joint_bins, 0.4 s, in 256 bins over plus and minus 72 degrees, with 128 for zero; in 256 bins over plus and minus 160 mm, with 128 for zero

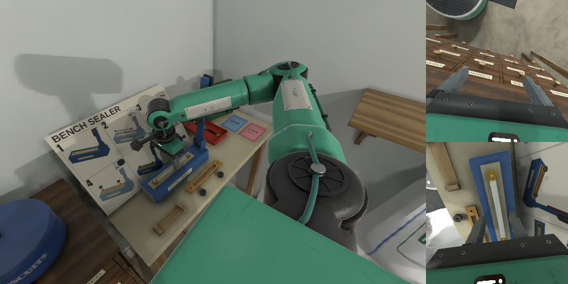R joints 83 72 -95 118 -98 81 -37, 486 -369 99, 0 0 -100, 100 -9 0, 46. L joints 7 85 -10 130 84 -90 41, 396 421 148, 0 0 -100, 0 100 0, 110. Torso joints 631. Base. Head -56 43. Camera 110 -69 628, 40 -61 -68, -83 -56 1

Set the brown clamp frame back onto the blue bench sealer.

126 149 129 139 127 127 118 106 128 128 128 128 128 128 128 255 128 128 128 128 128 128
